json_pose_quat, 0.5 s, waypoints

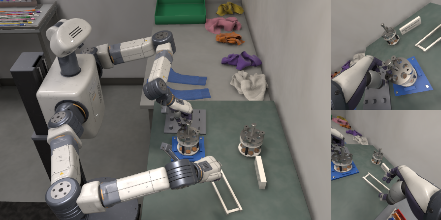R 559 -374 183, 0 31 -95, 82 54 18, 38, tips 14 20 125, 24 73 125, 6 73 125, -10 40 66, -22 39 60. L 491 -58 113, 0 0 -100, -98 -21 0, 1, tips 3 -35 125, 28 -58 126, 7 -45 71, -10 -41 64, -22 -40 58. Camera 495 -1082 1069, -6 76 -65, 100 4 -4
{"right": {"position": [0.559, -0.374, 0.183], "rotation": [0.072, -0.457, -0.876, -0.139], "gripper": 0.038, "thumb": [0.014, 0.020, 0.125], "index": [0.024, 0.073, 0.125], "middle": [0.006, 0.073, 0.125], "ring": [-0.010, 0.040, 0.066], "little": [-0.022, 0.039, 0.060]}, "left": {"position": [0.491, -0.058, 0.113], "rotation": [0.002, -0.779, 0.627, -0.001], "gripper": 0.001, "thumb": [0.003, -0.035, 0.125], "index": [0.028, -0.058, 0.126], "middle": [0.007, -0.045, 0.071], "ring": [-0.010, -0.041, 0.064], "little": [-0.022, -0.040, 0.058]}}

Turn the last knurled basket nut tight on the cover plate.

{"right": {"thumb": [0.014, 0.020, 0.124], "middle": [0.006, 0.074, 0.125], "little": [-0.021, 0.039, 0.059]}, "left": {"position": [0.491, -0.058, 0.112], "gripper": 0.013, "thumb": [0.017, -0.027, 0.124], "index": [0.014, -0.067, 0.125], "little": [-0.021, -0.040, 0.058]}}
